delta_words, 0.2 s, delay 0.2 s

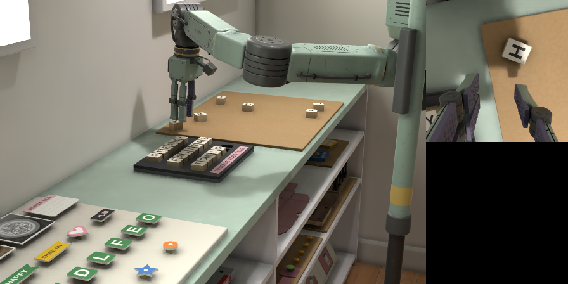R -74 480 1779, -5 100 3, 53 1 85, 39. Base. Camera 547, 0 30 95, 100 0 0

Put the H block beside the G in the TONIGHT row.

R left 19 down 10 away 37 tipnear 1 cw 20 tipleft 2 B500500500
